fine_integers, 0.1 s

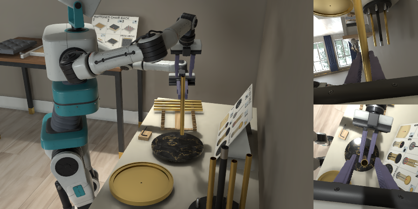R 520 -84 410, 5 28 -96, 98 -21 0, 50. L 518 -88 305, -26 -94 -20, 96 -27 2, 19. Base. Camera 62 -1467 930, 21 88 -42, 97 -23 0
51951,-8423,41011,-22806,-18505,-3290,5042,51818,-8842,30487,15798,11791,-12675,1925,0,0,0

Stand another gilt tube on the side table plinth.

51958,-8566,41046,-22795,-18508,-3408,5042,51811,-9008,33729,15455,11942,-12812,25,-2,-1,1
